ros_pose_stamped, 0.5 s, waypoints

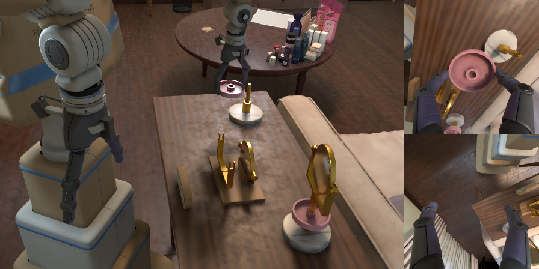R 305 -298 337, 0 0 -100, 0 100 0, 126, tips 0 -74 146, 0 74 147. L 343 389 168, 0 -1 -100, 53 85 -1, 83, tips 0 52 146, 0 -48 147. Base. Camera 610 -703 791, -25 77 -59, 94 34 5
right_pose: {position: {x: 0.3050, y: -0.2981, z: 0.3365}, orientation: {x: 0.000, y: -1.000, z: 0.001, w: 0.001}}
right_gripper: {position: 0.1261}
right_thumb: {thumb_x: 0.0000, thumb_y: -0.0744, thumb_z: 0.1461}
right_index: {index_x: 0.0000, index_y: 0.0737, index_z: 0.1467}
left_pose: {position: {x: 0.3429, y: 0.3892, z: 0.1682}, orientation: {x: 0.278, y: 0.961, z: -0.004, w: 0.002}}
left_gripper: {position: 0.0834}
left_thumb: {thumb_x: 0.0000, thumb_y: 0.0517, thumb_z: 0.1462}
left_index: {index_x: 0.0000, index_y: -0.0483, index_z: 0.1468}
base: {forward: 0.0000, left: 0.0000, turn_left: 0.000}

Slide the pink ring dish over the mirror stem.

right_pose: {position: {x: 0.3051, y: -0.2981, z: 0.3369}, orientation: {x: 0.000, y: -1.000, z: 0.001, w: 0.001}}
right_index: {index_x: 0.0000, index_y: 0.0736, index_z: 0.1468}
left_pose: {position: {x: 0.3765, y: 0.4811, z: 0.1814}, orientation: {x: 0.107, y: 0.994, z: -0.001, w: 0.001}}
left_gripper: {position: 0.0689}
left_thumb: {thumb_x: 0.0000, thumb_y: 0.0324, thumb_z: 0.1454}
left_index: {index_x: 0.0000, index_y: -0.0212, index_z: 0.1438}
base: {forward: 0.0001, left: 0.0000, turn_left: 0.000}
